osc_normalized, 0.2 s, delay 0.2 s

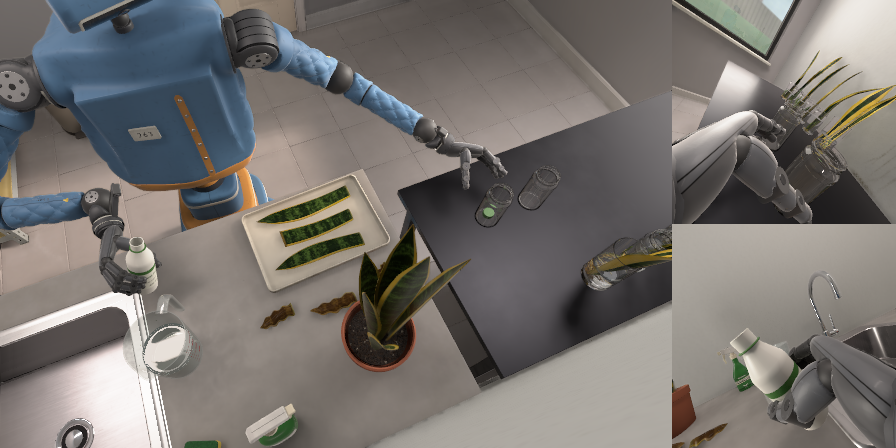R 456 -100 269, 62 71 -33, 78 -53 33, 37, tips 16 17 123, 26 69 125, 6 73 125, -15 76 121. L 348 804 108, 94 10 -34, 10 -99 0, 96, tips 17 13 122, 29 -106 123, 6 -107 125, -18 -107 121. Camera 893 224 1134, -45 11 -89, 27 96 -1

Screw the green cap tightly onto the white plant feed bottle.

[0.000, 0.000, 0.000, 0.000, 0.000, 0.000, 0.53, 0.000, 0.000, 0.000, 0.000, 0.000, 0.000, 0.000, 0.000, 0.000, 0.000, 0.000, 0.000, 0.014, -0.001, -0.019, 0.000, 0.000, 0.000, -1.00, 0.000, 0.000, 0.000, 0.000, 0.000, 0.000, 0.000, 0.000, 0.000, 0.000, 0.000, 0.000]
